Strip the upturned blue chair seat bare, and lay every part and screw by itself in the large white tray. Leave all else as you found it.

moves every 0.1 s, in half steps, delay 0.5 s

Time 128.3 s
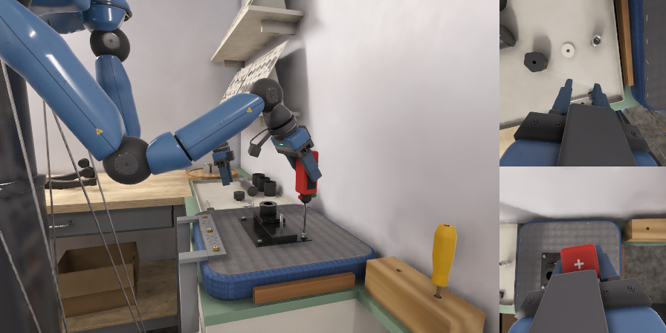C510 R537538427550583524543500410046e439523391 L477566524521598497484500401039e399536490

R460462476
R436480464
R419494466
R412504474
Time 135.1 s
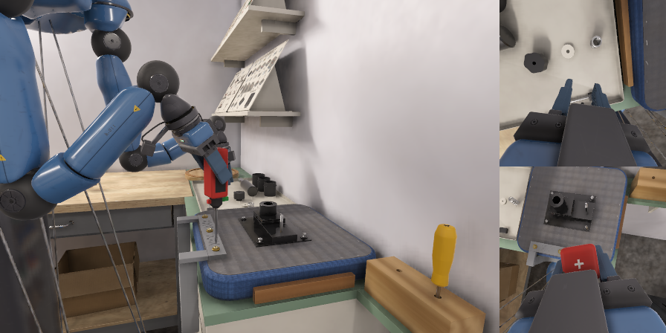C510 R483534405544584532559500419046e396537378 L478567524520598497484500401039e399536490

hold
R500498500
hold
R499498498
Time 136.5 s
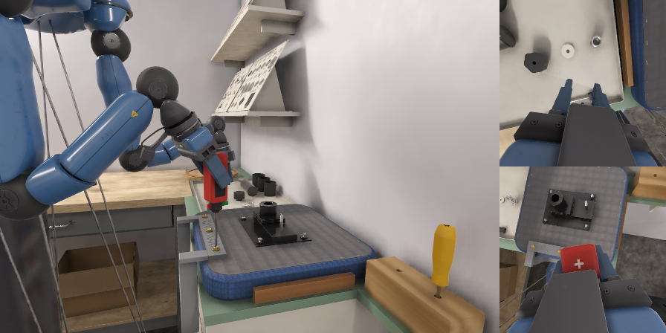C510 R482537405545583532559500419046e394537377 L477566524521598497484500401039e399536490

R502516499499500503500
hold
hold
hold
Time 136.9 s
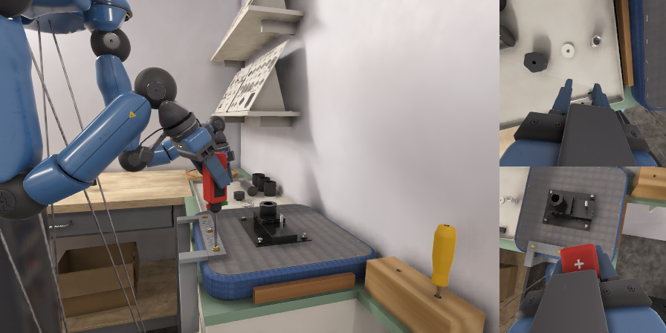C510 R482537405545583532559499419046e393537377 L477567524521598497484500401039e399536490

hold
hold
hold
hold
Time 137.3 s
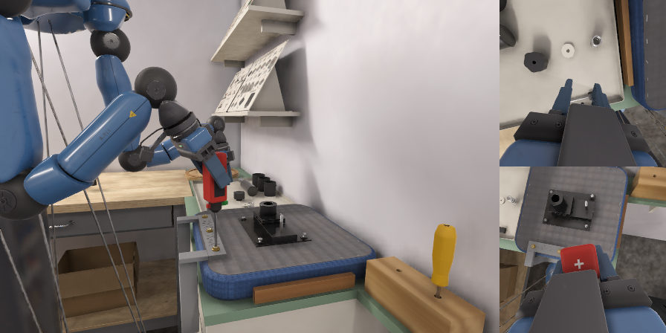C510 R482537405545583532559499419046e393537377 L477566524521598497484500401039e399536490

hold
hold
hold
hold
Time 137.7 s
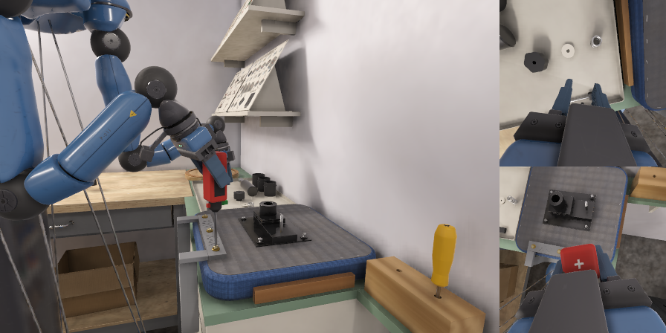C510 R482537405545583532559500419046e394537377 L477566524521598497484500401039e399536490

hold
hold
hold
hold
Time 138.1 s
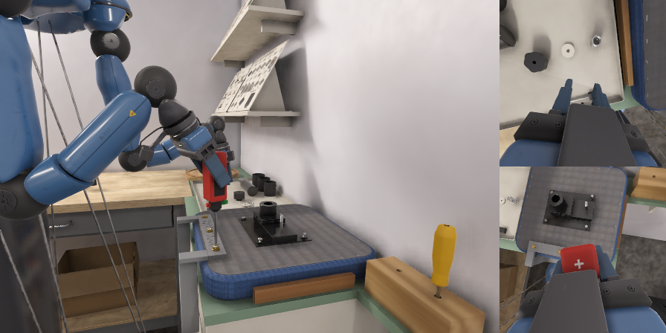C510 R482536405545583532559499419046e394537377 L477566524521598497484500401039e399536490

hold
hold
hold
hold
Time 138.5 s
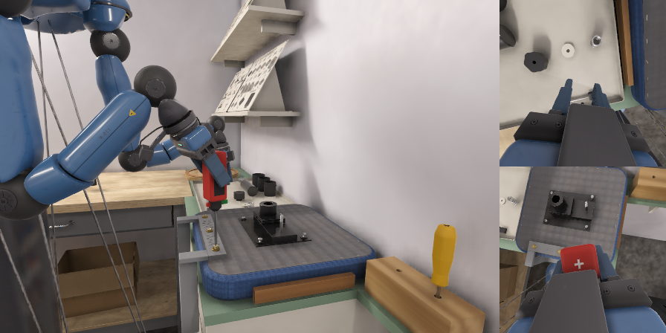C510 R482536405546583532559499419046e394537377 L477566524521598497484500401039e399536490

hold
R503522501
R503502501
R503480501
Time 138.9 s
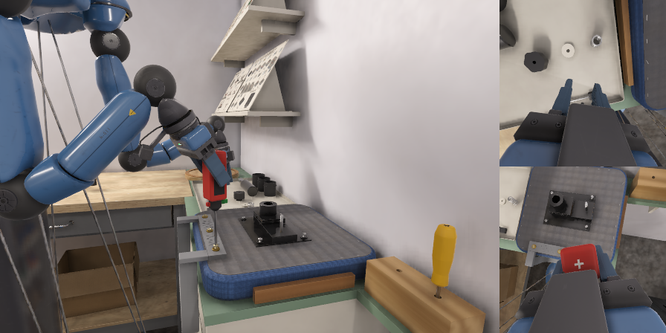C510 R482536405546583532559499419046e394537377 L477566524521598497484500401039e399536490

R499460512499498503500
R491454530
R480474562500494500500
R472494589500490500500
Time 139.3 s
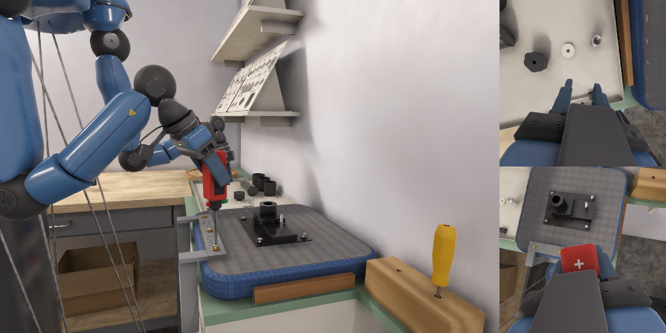C510 R482536405545583532559499419046e394537377 L477566524521598497484500401039e399536490

R471504596502490499500
R475508590502492499500
R483520558
R492530527500496500500
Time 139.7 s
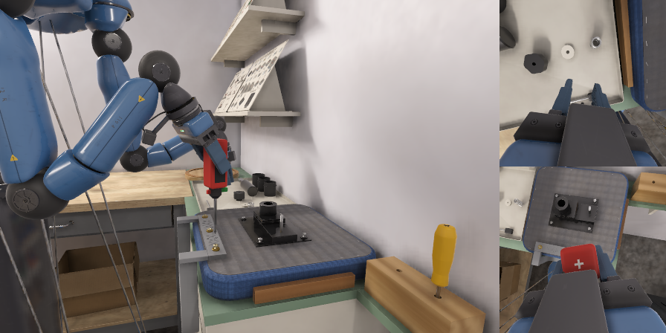C510 R481529410544584532560500420046e401537379 L478567523520598497484500401039e399536490

R495522507
hold
R499498498
hold
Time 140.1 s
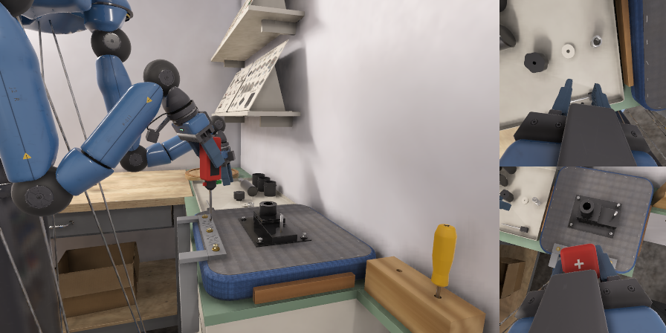C510 R476530428542584535564499423046e401537381 L477566524521598497484500401039e399536490

hold
hold
R500498500
hold
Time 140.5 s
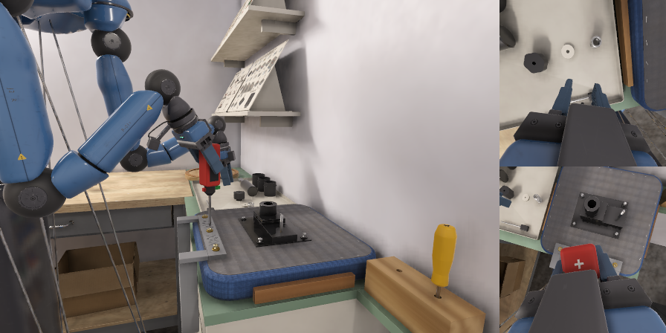C510 R475534431541584535566499425046e398537380 L477566523521598497484500401039e399536490

R498498501
hold
hold
hold
R498506501
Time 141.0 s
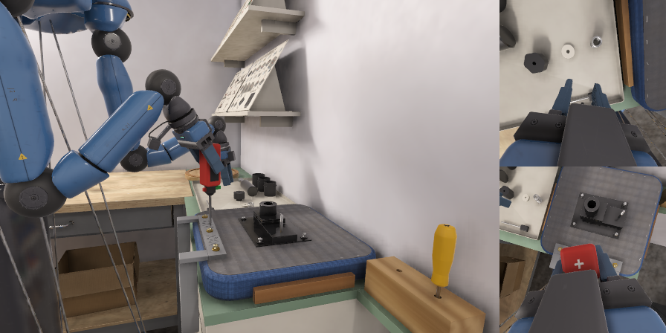C510 R475534432541584535566499425046e398537380 L478567524520598497484500401039e399536490

R496514502
R496520500
R497520499
hold
R500518500501500502500
R503518501
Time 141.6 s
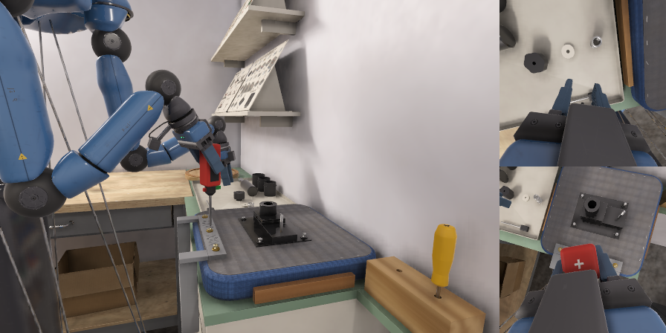C510 R475535432541584535566499425046e398537380 L478567524520598497484500401039e399536490

hold
hold
hold
hold
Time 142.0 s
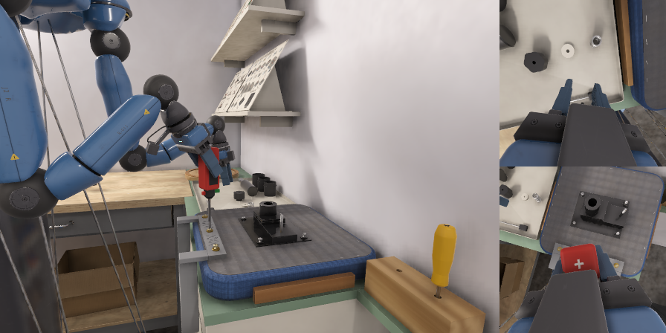C510 R474537432542583535566499424046e396537379 L477566523521598497484500401039e399536490

hold
hold
hold
hold
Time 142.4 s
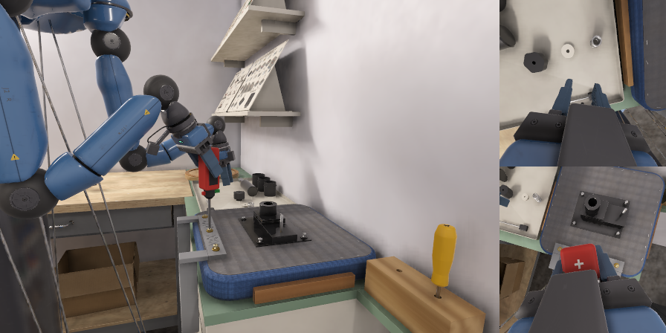C510 R475537432542584536566499424046e396537379 L477567524521598497484500401039e399536490

hold
hold
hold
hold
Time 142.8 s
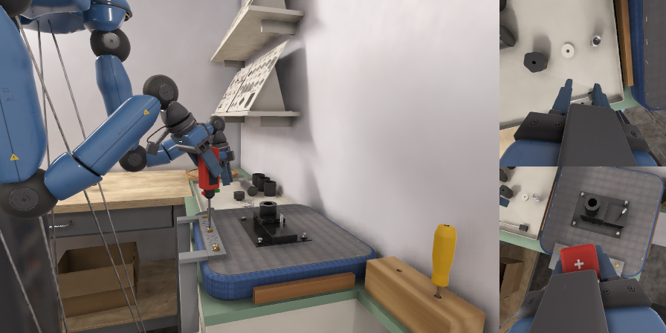C510 R474537432542583536565499424046e396537379 L477566524521598497484500401039e399536490

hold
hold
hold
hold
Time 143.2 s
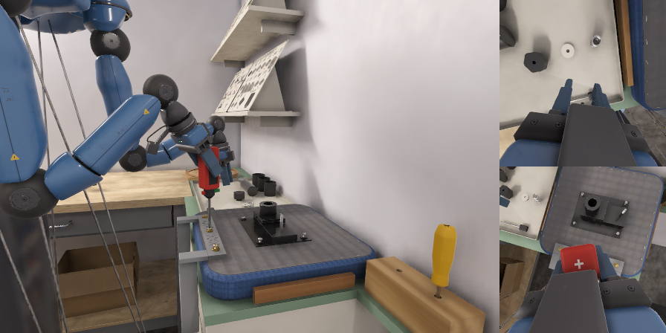C510 R474537432542583536565499424046e396537379 L477566524521598497484500401039e399536490

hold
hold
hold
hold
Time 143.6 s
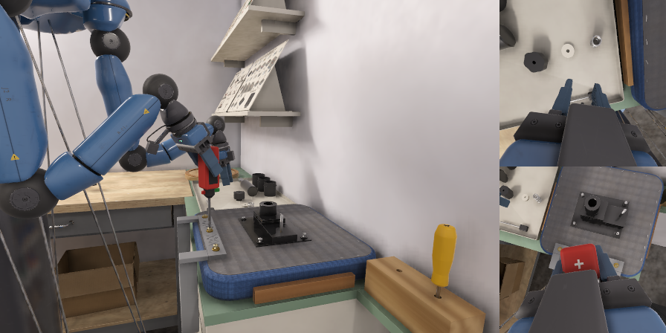C510 R474536432542583536565499424046e396537379 L477566524521598497484500401039e399536490

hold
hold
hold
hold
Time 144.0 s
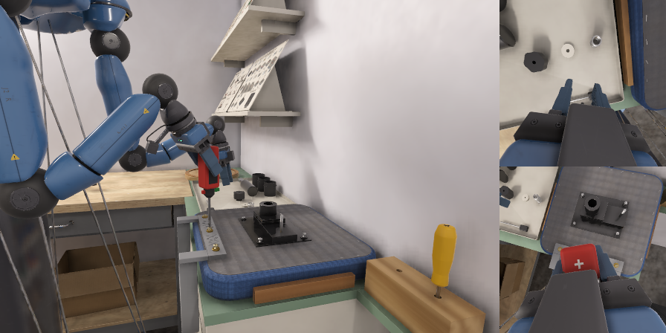C510 R474536432543583536565499424046e396537379 L477566524521598497484500401039e399536490

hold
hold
R503522501
R503502501
